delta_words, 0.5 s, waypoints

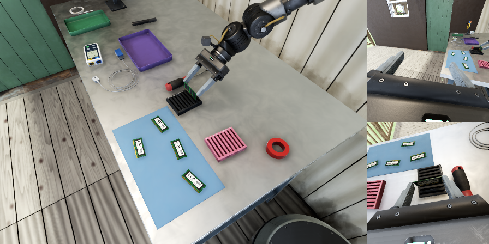R 21 515 535, -67 60 -44, -55 -1 83, 69. L 33 349 -164, -76 7 65, 64 26 72, 110. Camera 581, -2 80 59, 100 3 0

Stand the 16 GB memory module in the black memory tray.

R right 1 down 11 away 6 tipaway 0 close 7 L near 1 tipaway 0
